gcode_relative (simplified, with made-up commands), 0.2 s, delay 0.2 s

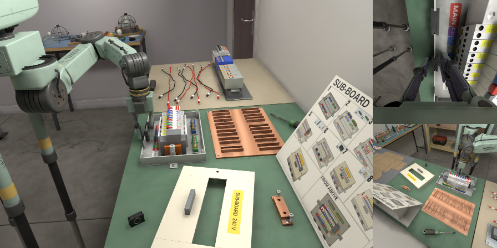R 513 42 31, 0 0 -100, 100 1 0, 26. Base. Camera 664 -850 527, -1 88 -47, 100 -3 -6

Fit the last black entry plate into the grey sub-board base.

G91 G1 X0.9 Y-21.8 Z29.2 A-0.1 B0.0 C-3.6 S28.2
